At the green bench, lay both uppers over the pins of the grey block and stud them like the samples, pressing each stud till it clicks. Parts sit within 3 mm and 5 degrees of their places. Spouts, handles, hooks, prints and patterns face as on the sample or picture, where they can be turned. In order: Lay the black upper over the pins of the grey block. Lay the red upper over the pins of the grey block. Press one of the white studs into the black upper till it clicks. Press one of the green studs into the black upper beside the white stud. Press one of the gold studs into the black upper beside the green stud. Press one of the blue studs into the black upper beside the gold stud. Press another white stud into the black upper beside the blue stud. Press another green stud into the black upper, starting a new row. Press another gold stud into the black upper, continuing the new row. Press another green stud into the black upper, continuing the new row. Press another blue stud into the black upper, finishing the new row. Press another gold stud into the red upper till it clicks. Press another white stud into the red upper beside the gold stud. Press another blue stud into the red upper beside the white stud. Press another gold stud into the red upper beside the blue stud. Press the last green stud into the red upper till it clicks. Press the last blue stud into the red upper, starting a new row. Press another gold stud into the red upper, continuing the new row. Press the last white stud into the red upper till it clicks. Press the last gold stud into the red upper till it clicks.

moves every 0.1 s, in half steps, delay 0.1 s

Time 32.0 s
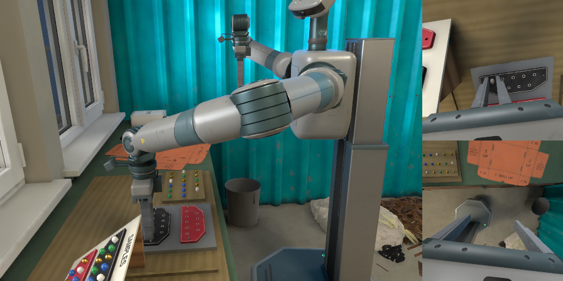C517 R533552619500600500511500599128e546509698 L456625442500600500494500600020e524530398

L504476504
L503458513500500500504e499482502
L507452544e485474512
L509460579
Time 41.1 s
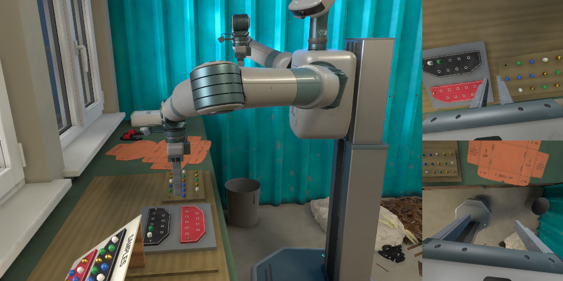C517 R533552619500600500511500599128e546509698 L473617493499600499493501600024e504523416

L556500638
L554504633e429502614
L545514610
L534526582
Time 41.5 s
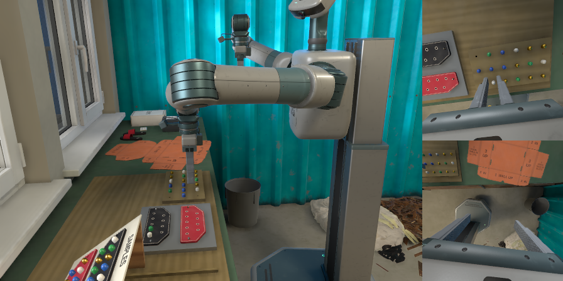C517 R533551619500600500511500599128e546509698 L481618516499600500493500600024e491523434

L521536547
L512538520
L504530504
L503522499
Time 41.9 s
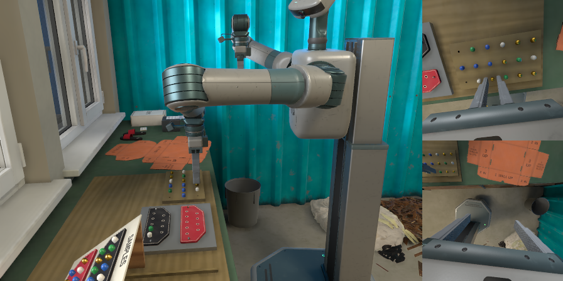C517 R533552619500600500511500599128e546509698 L485623524500600500493500600024e485526445

L501512498
L501508498
hold
hold
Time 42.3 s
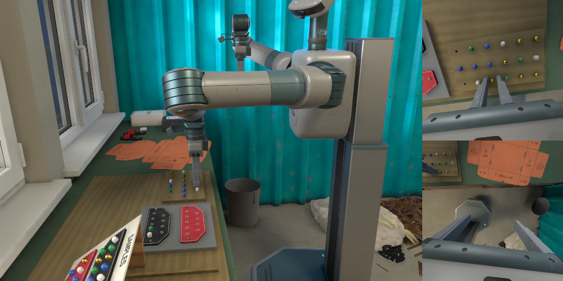C517 R533552619500600500511500599128e546509698 L485626524500600500493500600024e485528445

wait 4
L502498496
hold
hold
hold
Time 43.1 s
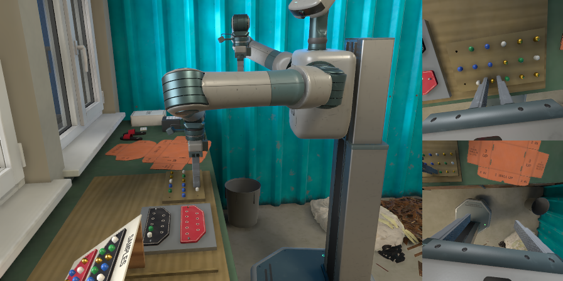C517 R533552619500600500511500599128e546509698 L485626524500600500493500600024e485528444

hold
L500500500500500500476
hold
hold
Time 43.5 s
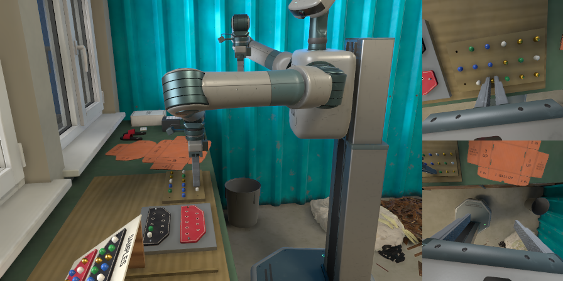C517 R533552619500600500511500599128e546509698 L485626524500600500493500600011e485528444

hold
L502486496
L499460493
L491444473
L479442444e532460446
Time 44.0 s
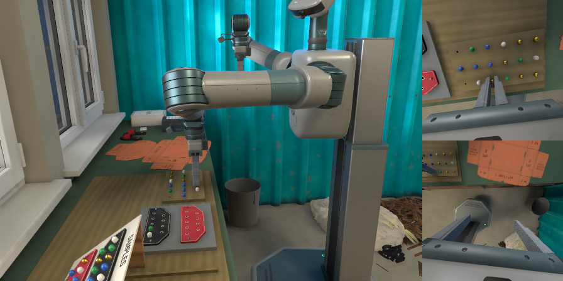C517 R533552619500600500511500599128e546509698 L484623524500600500493500600011e486526442

L466458413e545468424
L454476392
L450490378
L445496374
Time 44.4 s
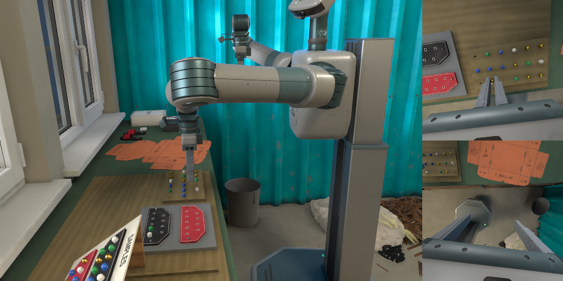C517 R533552619500600500511500599128e546509698 L479616512500600501493499600011e493522432

L447498375
L447498375e562506426
L447498375e557506437
L445498374e557502441
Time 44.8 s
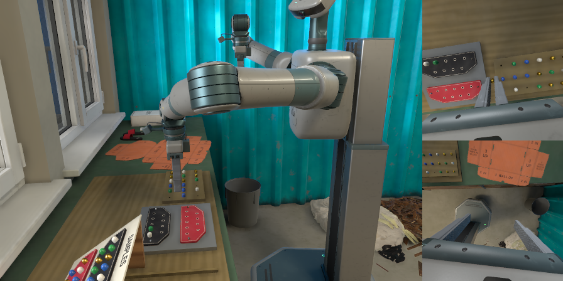C517 R533552619500600500511500599128e546509698 L470616491500600501493499600011e504523416

L447498375
L447502375
L452506386
L461514409
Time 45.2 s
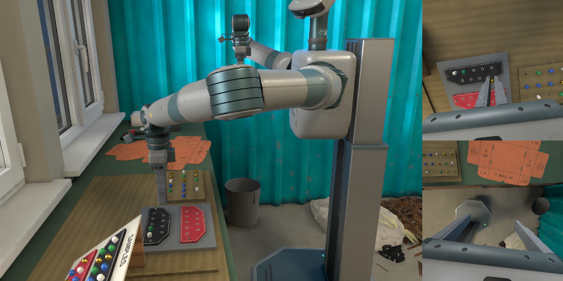C517 R533552619500600500511500599128e546509698 L460616470500600501493499600011e513524407

L475516438
L487514469
hold
hold
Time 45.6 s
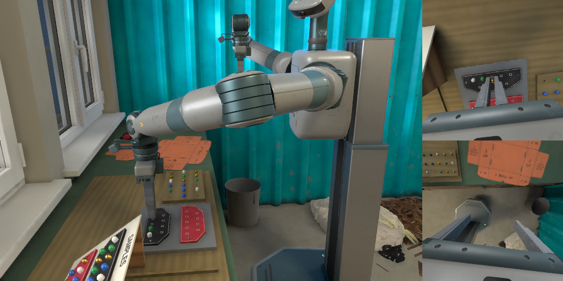C517 R533552619500600500511500599128e546509698 L455619457500600500493500600011e517527403

L502500501
hold
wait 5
L503496504
hold
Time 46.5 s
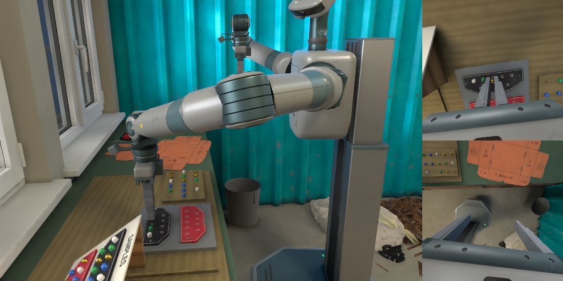C517 R533552619500600500511500599128e546509698 L455620457500600500493500600011e517527403

hold
L502498501
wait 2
L501510498
L501522498
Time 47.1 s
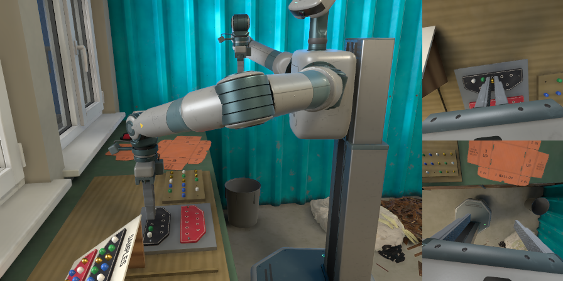C517 R533552619500600500511500599128e546509698 L455619457500600500493500600011e517527404

L501526498
L502522501
L502518501e493504505
L503520499e493504505
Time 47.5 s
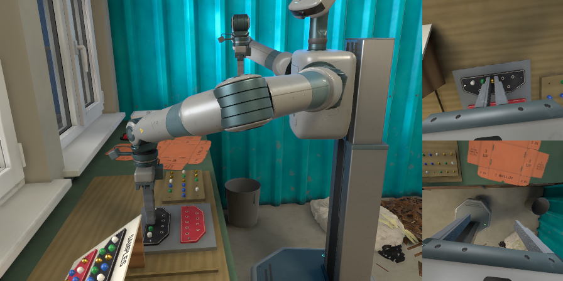C517 R533552619500600500511500599128e546509698 L455623457500600500493500600011e516529404

L504524497e493508505
L504532496e493510505
L504532496
L504528496
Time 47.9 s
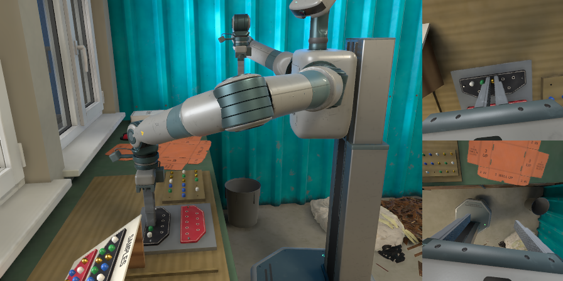C517 R534552619500600500511500599128e546509698 L455625457499600500493500600011e516529404

hold
hold
hold
L504516497
L503506499
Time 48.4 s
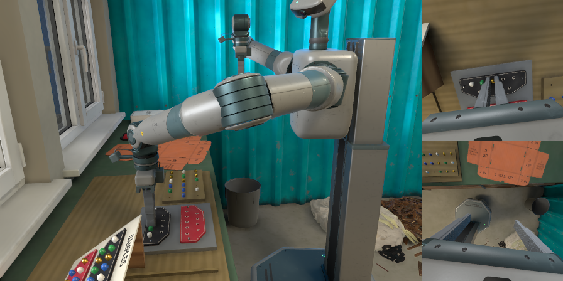C517 R534552619500600500511500599128e546509698 L455625457500600500493500600011e515529405

L503502499
L502498501500500500510
L502498501500500500509
hold
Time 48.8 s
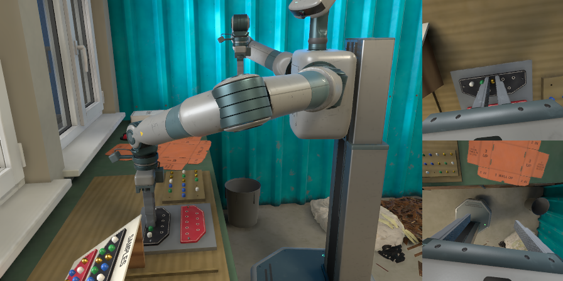C517 R533552619500600500511500599128e546509698 L455625457500600500493500600020e516529405

hold
L502494501
L503476504
L507458513500500500504
L519452541
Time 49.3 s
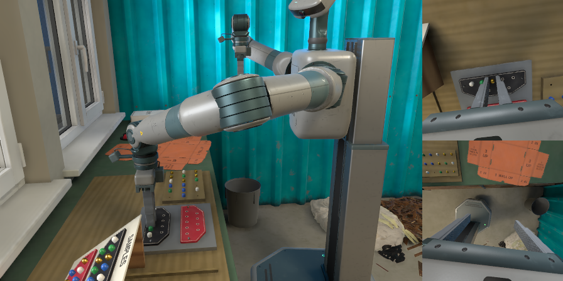C517 R533551619500600500511500599128e546509698 L455623457500600500493500600020e516528404

L535460574
L545476601e462482535
L551488616e453484544
L555496622e447484552
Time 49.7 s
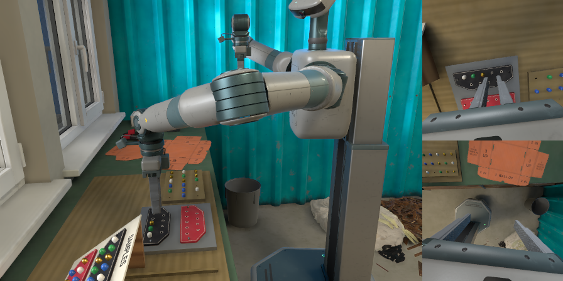C517 R533551619500600500511500599128e546509698 L459618467500600500493500600024e514526406

L556498625
L557500623
L554504619
L544516599
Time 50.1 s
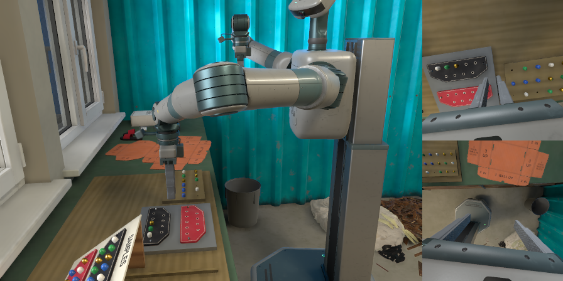C517 R533552619500600500511500599128e546509698 L468617488500600499493501600024e504523416

L533526573
L520536539
L511536519e485516517
L505532503
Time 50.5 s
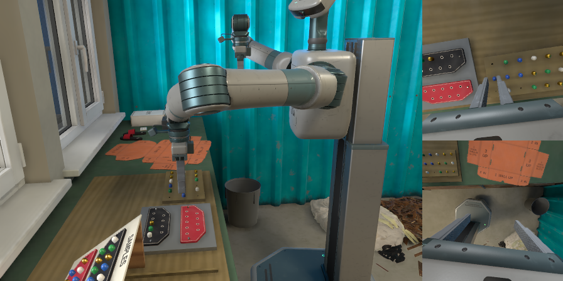C517 R533552619500600500511500599128e546509698 L474621502500600499493501600024e497525425

L502522501
L500512500
L502506501
hold
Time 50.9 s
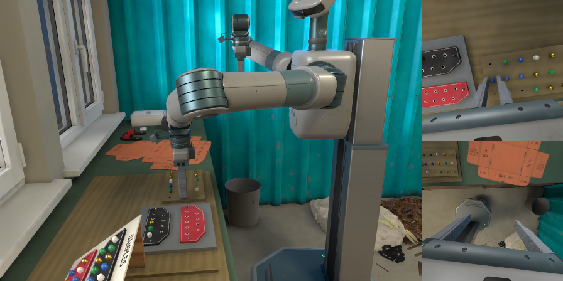C517 R533552619500600500511500599128e546509698 L474626502500600500493500600024e496527426

L503500499
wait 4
L501500498
hold
hold
L501498498500500500476
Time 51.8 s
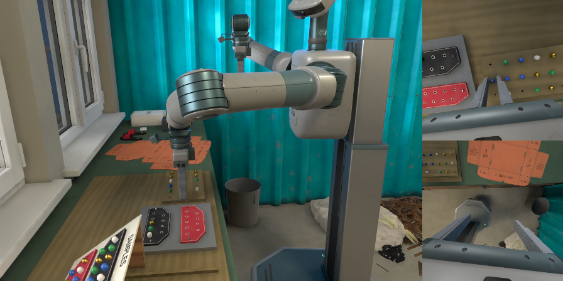C517 R533552619500600500511500599128e546509698 L474626502500600500493500600024e496528426

hold
L503498499
hold
L502484496
L498458490
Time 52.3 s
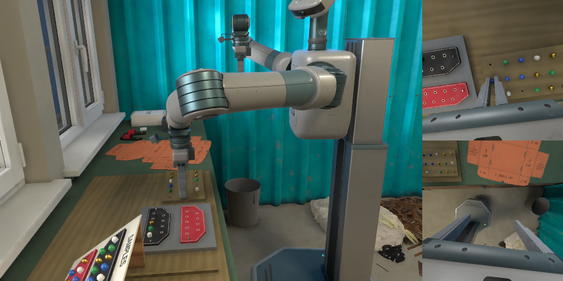C517 R533552619500600500511500599128e546509698 L474626502500600500493500600011e496528426

L487440469
L469440437
L453458407e550480440
L442478385e553494439
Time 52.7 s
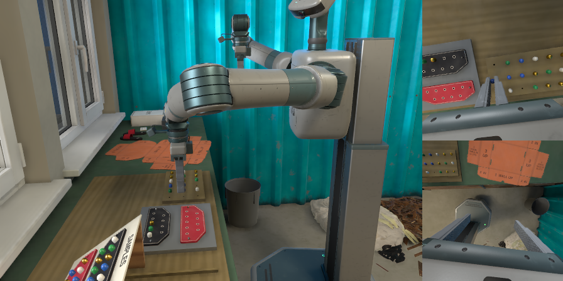C517 R533552619500600500511500599128e546509698 L472619498500600500493500600011e499524422

L436492374e555500440
L434498370
L439504382
L452514404
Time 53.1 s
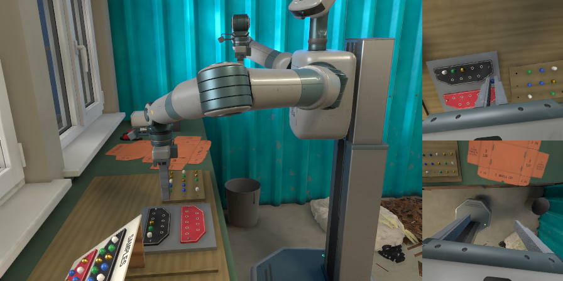C517 R533552619500600500511500599128e546509698 L461616478501600501493499600011e509524411

L468518435
L483514462
L494506486
L499502497499500502500
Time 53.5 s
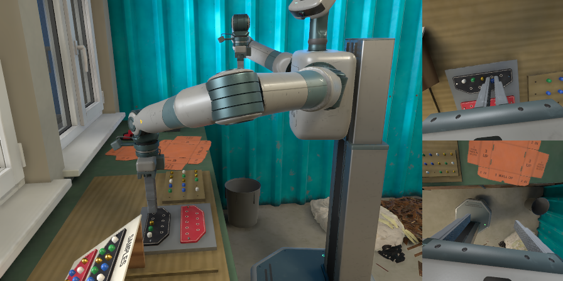C517 R533552619500600500511500599128e546509698 L454619464501600500493500600011e513526407

hold
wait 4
L504498502
hold
hold
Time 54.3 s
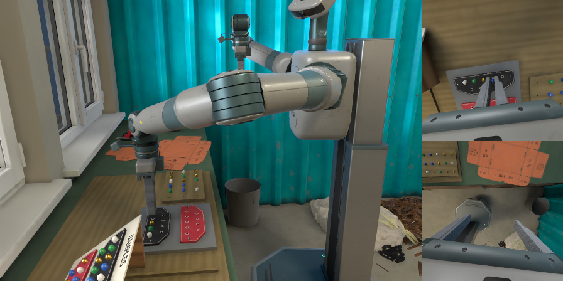C517 R533552619500600500511500599128e546509698 L454619464500600500493500600011e513526407

L502498501
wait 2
L499510502
L499522502
L499526502
L500522500
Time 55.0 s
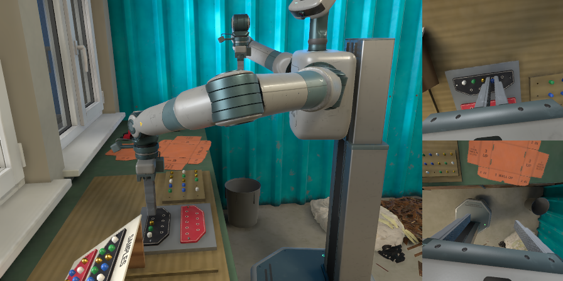C517 R533552619500600500511500599128e546509698 L454622464500600500493500600011e512528408

L500518500e492500507
L503520499e493506505
L505524498e492506507
L506530496e493516505
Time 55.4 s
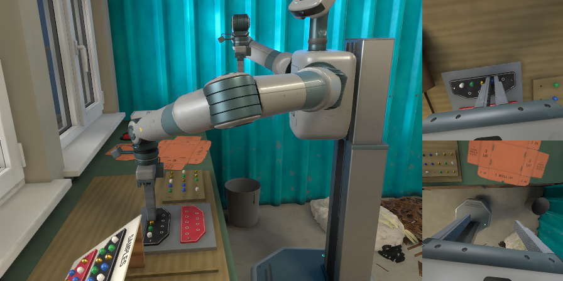C517 R533551619500600500511500599128e546509698 L454625464500600500493500600011e511528408

L506530496
hold
hold
hold
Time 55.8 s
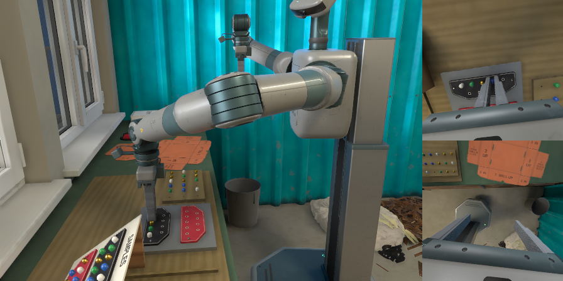C517 R534552619500600500511500599128e546509698 L454625464500600500493500600011e511528408

hold
L504516497
L503506499
L502500501
L502498501500500500510
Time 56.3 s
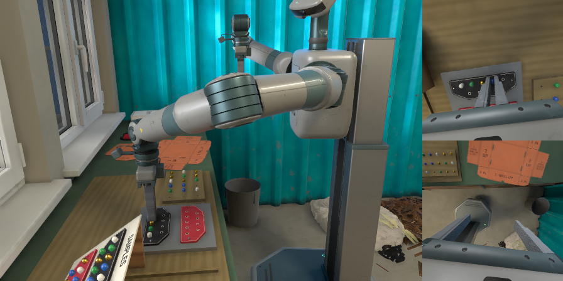C517 R533552619500600500511500599128e546509698 L454625464500600500493500600011e511529408

L502498501500500500509
hold
hold
L502494501
L504476504
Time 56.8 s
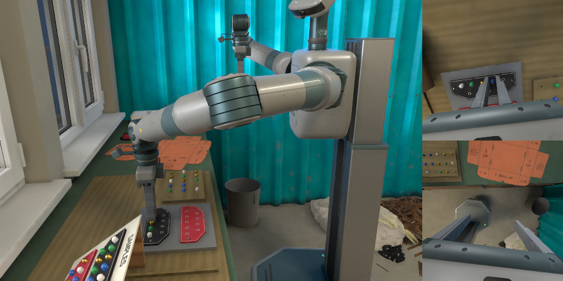C517 R533552619500600500511500599128e546509698 L454625464500600500493500600020e511528408

L508458511500500500504
L525452535
L543460562e489476512
L559476588e477480524
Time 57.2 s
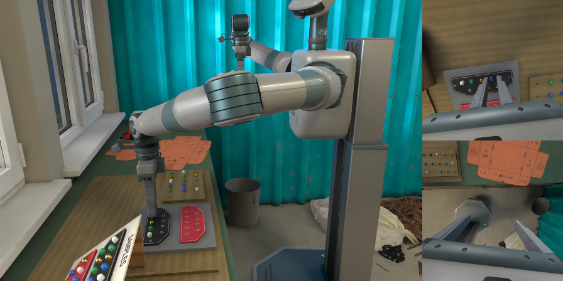C517 R533551619500600500511500599128e546509698 L455620466500600500493500600024e512527408

L567488601e467482535
L571496608
L572498610
L572498610
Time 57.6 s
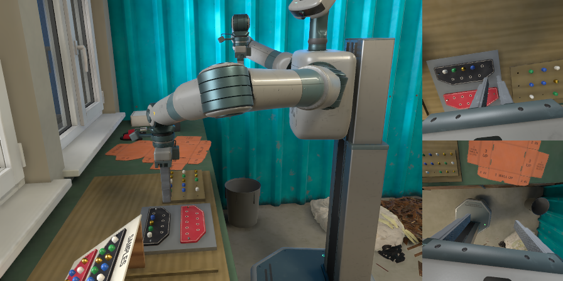C517 R533552619500600500511500599128e546510698 L467617484500600499493500600024e505523415

L572500610
L573502609
L570506605e443498577
L559514586
